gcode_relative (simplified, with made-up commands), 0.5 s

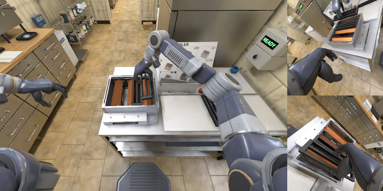R 564 -8 204, 5 -27 -96, -2 96 -27, 49, tips 14 16 124, 23 80 125, 6 80 125, -10 43 56, -22 42 51. L 403 405 237, -1 -1 -100, -76 65 0, 56, tips 15 -11 125, 24 -82 125, 6 -82 125, -10 -40 66, -21 -39 60. Base. Head 0 52. Camera 111 3 647, 61 0 -79, 0 -100 0

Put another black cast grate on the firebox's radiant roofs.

T1 G91 G1 X-0.4 Y0.2 Z0.2 A0.0 B0.0 C0.0 S34.7
T2 G91 G1 X-0.5 Y0.2 Z0.1 A0.0 B0.0 C0.0 S56.2
M100 (base) 1.0 105.5 0.1
